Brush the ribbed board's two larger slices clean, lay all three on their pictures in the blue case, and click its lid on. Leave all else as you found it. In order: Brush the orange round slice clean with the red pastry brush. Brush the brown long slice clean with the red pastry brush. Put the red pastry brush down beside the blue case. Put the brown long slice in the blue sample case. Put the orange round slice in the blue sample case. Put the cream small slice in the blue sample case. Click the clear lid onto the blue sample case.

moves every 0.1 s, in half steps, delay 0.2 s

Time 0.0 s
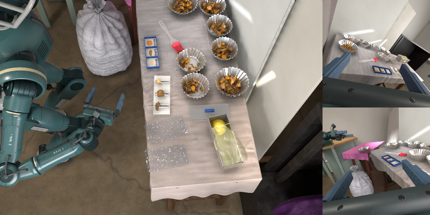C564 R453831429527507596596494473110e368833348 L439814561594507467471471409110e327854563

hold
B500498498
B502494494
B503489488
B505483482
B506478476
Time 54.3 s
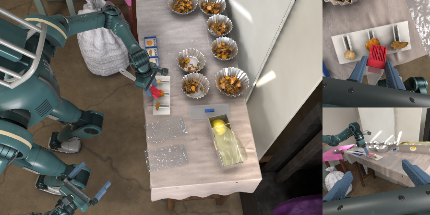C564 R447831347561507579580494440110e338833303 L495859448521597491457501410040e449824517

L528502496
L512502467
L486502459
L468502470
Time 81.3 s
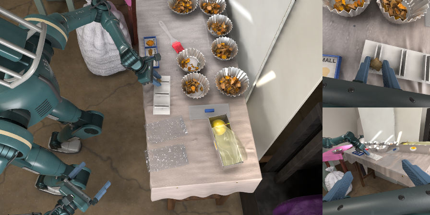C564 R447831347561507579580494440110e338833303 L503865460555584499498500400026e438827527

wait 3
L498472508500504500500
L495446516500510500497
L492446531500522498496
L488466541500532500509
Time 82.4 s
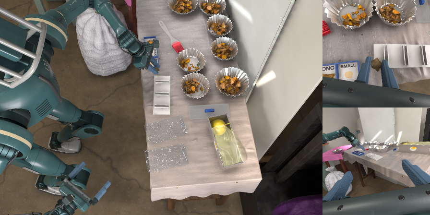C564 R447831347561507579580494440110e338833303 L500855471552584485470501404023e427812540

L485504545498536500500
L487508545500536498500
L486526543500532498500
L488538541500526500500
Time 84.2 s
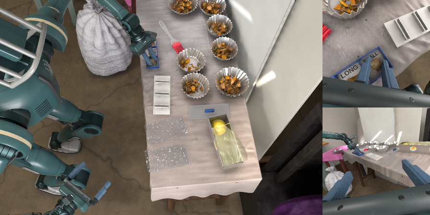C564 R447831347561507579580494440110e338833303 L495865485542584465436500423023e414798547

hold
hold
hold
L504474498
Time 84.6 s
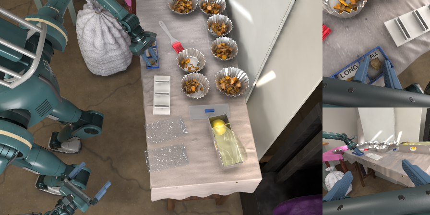C564 R447831347561507579580494440110e338833303 L495865485542584465436500423031e414798547

L508448494500498500500
L519430481500494498500
L532432468500490498500
L551452451498482498500
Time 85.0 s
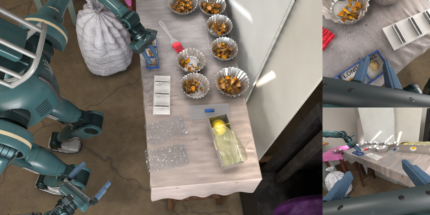C564 R447831347561507579580494440110e338833303 L496859484542584466437500423031e414797547

L566478436498476498500e580574457
L576492427500472498500e597574438
L578496425500472498500e596568426
L576500425500472498500e588556421
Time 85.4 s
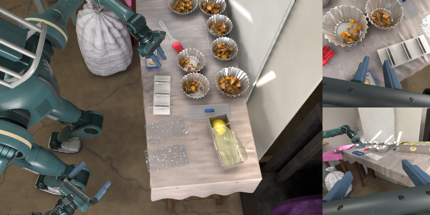C564 R447831347561507579580494440110e338833303 L510850471549583473451501413031e430812538

L576502425498472496500
L578500425500470496500
L576500425500470496500
L576502425500472496500
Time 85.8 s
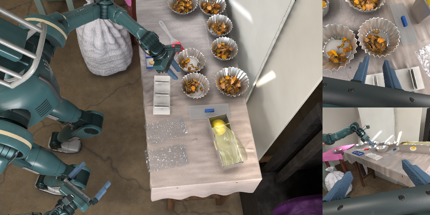C564 R447831347561507579580494440110e338833303 L524850458555582481467501406031e444820525

L574504428500472496500
L574502428500472496500
L574504428500472496500
L570514432498474498500
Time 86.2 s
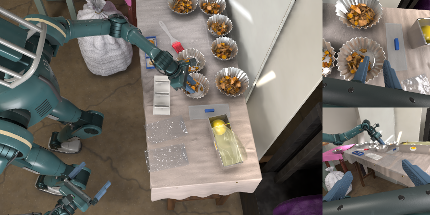C564 R447831347561507579580494440110e338833303 L541849442559580493488501401031e459823503

L559530440498478498500e524480400
L545550455500486496500e518480425
L530562472500492496500e507486455
L516546491500496498500
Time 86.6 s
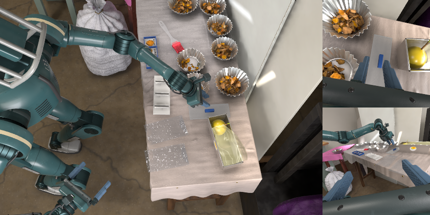C564 R447831347561507579580494440110e338833303 L554853428561579503505500400031e467819479

L504520500
L500506502
hold
hold
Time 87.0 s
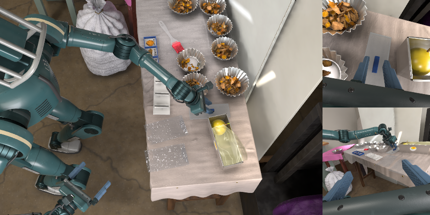C564 R447831347561507579580494440110e338833303 L557860426562579505508500400031e468818473

L502506500
L502510500
L502512498
L502512498500502500497
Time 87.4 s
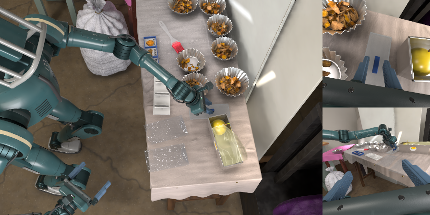C564 R447831347561507579580494440110e338833303 L558862426562579505508500400031e467818472

L502512498
L500512500500500500496
L500512500
L500512500
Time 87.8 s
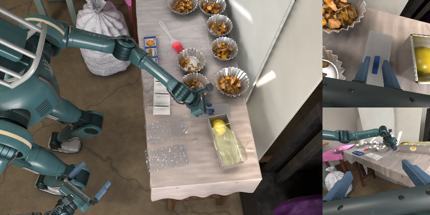C564 R447831347561507579580494440110e338833303 L558864425562579504507500400024e467818472

L500512500
L500500500
hold
hold
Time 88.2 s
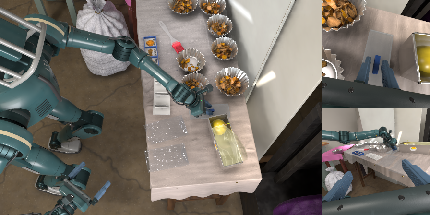C564 R447831347561507579580494440110e338833303 L558865426562578505507500400024e467819471

hold
hold
hold
hold
L500500500500500500476
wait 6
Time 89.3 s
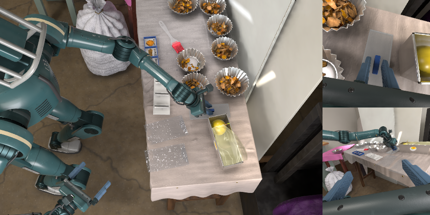C564 R447831347561507579580494440110e338833303 L558865426562579505507500400017e467819472

hold
hold
hold
L500470500
L500440500
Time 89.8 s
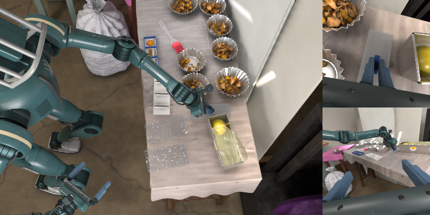C564 R447831347561507579580494440110e338833303 L558865426562579504507500400010e467819472

L496416506498504500500
L489416515498510502500
L474436534500520502500
L459462548500532502500
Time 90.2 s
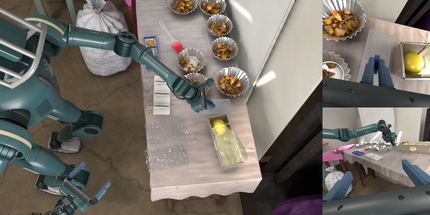C564 R447831347561507579580494440110e338833303 L557852426562579503505499400010e468815474

L451486561498536502500
L449496561498538502500
L447500559498538502500
L449500561498538500500
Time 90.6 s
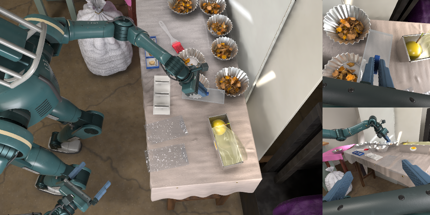C564 R447831347561507579580494440110e338833303 L548844437560579489483499401010e466814493

L447502561498538502500
L447502561498540502500
L447502561498540502500
L446502563498540502500
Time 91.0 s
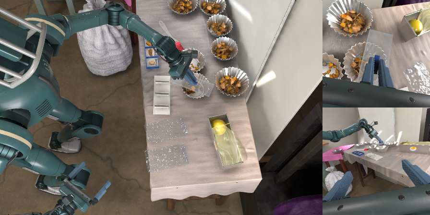C564 R447831347561507579580494440110e338833303 L537844449554580473457498410010e456815513

L445500561498538502500
L445500561498538502500
L445500561498538502500
L447500561498538502500
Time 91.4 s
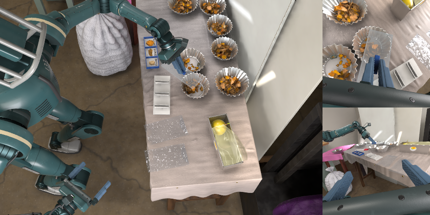C564 R447831347561507579580494440110e338833303 L525845462543580458433497426010e445813528

L446502563498538502500
L446500563498538502500
L444500563498538502500
L444500565498540500500
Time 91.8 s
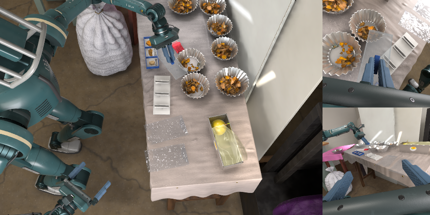C564 R447831347561507579580494440110e338833303 L514845475528580448416495446010e434809537

L446502563498538500500
L446506563500538502500
L447522561500536502500
L453538553498532502500
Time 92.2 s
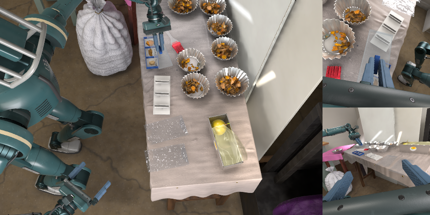C564 R447831347561507579580494440110e338833303 L502845489512580441404493472010e425804543

L470560534500520502500
L489570513
L498550502500502500500
hold
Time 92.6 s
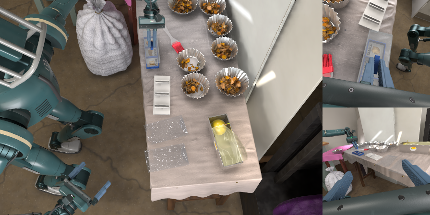C564 R447831347561507579580494440110e338833303 L494854498499580440401492490010e421803544

hold
hold
hold
L500500500
L500504500
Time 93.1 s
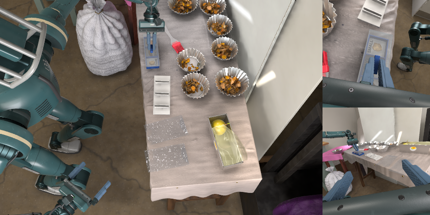C564 R447831347561507579580494440110e338833303 L494858498499579439401492491010e421805544

L502506500502498500500
L502508500
L502508498
L502510500
L500508500
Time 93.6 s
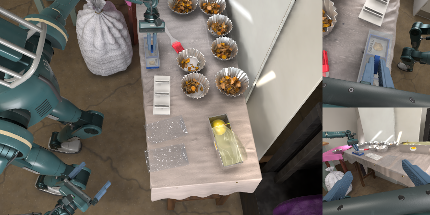C564 R447831347561507579580494440110e338833303 L494859498500580440401492490010e421805544

L498504502
L496502502
L496502504
L496502504
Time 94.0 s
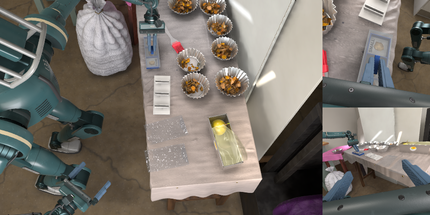C564 R447831347561507579580494440110e338833303 L494861498500580440401492490010e422805544

L496504502498498496500
L498506500498498492500
L500504500497500488500
L500506500497500490500
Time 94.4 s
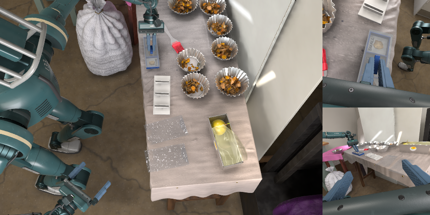C564 R447831347561507579580494440110e338833303 L493862499502580440401494489010e420804545

L500506500498500494500
L500508500
L500512500
L500514500
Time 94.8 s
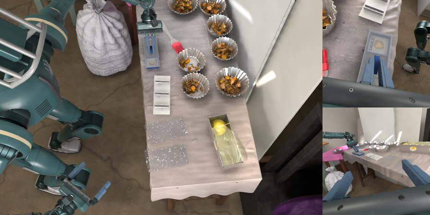C564 R447831347561507579580494440110e338833303 L493862499506579439401500489010e418803545

L500518500
L500520500
L500524500500500500500
L502502502
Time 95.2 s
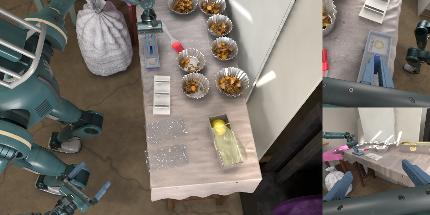C564 R446831347561507579580494440110e338833303 L493863499506579439401500490011e418803545

L500502500
hold
hold
hold
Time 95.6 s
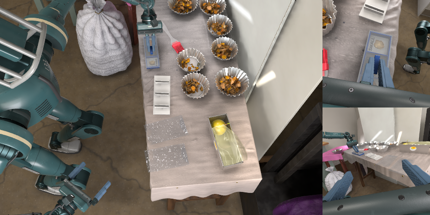C564 R447832347561507579580494440110e338833303 L493863499507579438401500490011e418803545

hold
L500498500
L498494500
L500492500
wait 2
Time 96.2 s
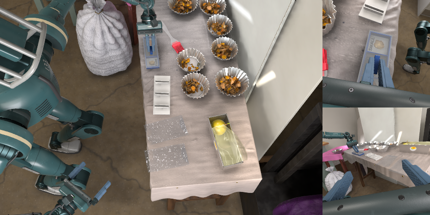C564 R447831347561507579580494440110e338833303 L493862499506579439401500489010e418803545

hold
L500504500
L500508500500500500515
L500508500
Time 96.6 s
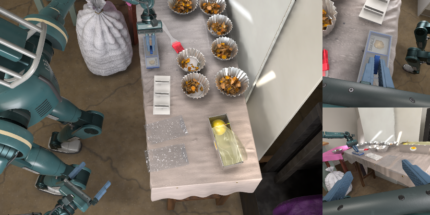C564 R447831347561507579580494440110e338833303 L493862499506579439401500490010e418803545

hold
L498502500
L498498500500500500506
L498478502
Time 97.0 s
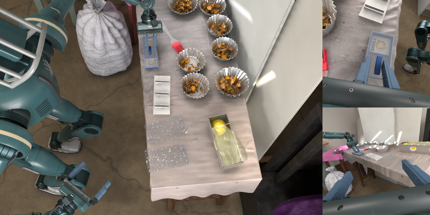C564 R447831347561507579580494440110e338833303 L493863499507579439401500490025e418803545

L498454506500500500515
L499446514
L499454520500500500522
L499460522
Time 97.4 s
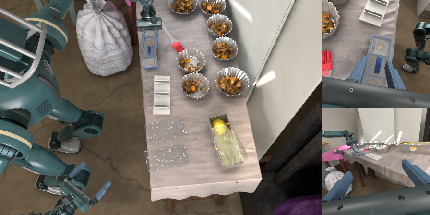C564 R447831347561507579580494440110e338833303 L493855500507579439401500489046e417800546

L497460520500500500523
L497460522
L497460522500500500523
L497462522
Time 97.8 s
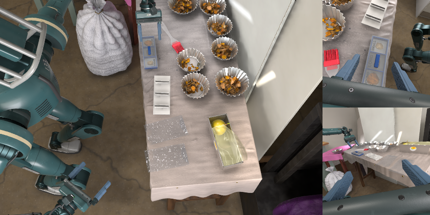C564 R447831347561507579580494440110e338833303 L492847505507579439401500489078e415797547

L497462522498500500523
L497460522
L497462520500502500500
L499476512
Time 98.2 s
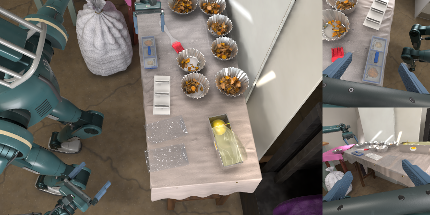C564 R447831347561507579580494440110e338833303 L492838509507578438401500489110e414795547

hold
hold
hold
hold
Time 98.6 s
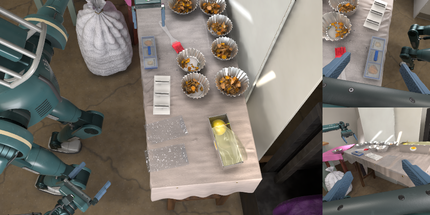C564 R447831347561507579580494440110e338833303 L492835511506579439401500490110e414794547

hold
hold
hold
hold
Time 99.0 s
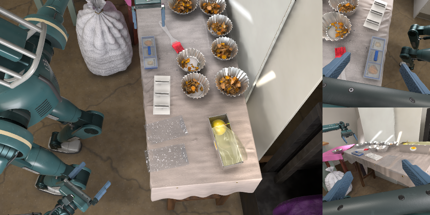C564 R447831347561507579580494440110e338833303 L492835511506579439401500490110e414795547

hold
hold
hold
hold
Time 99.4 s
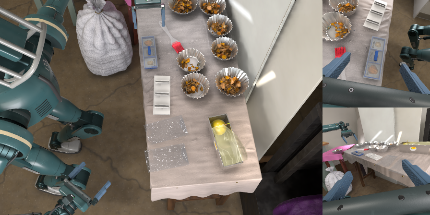C564 R447831347561507579580494440110e338833303 L492835511506579439401500490110e414795547

done
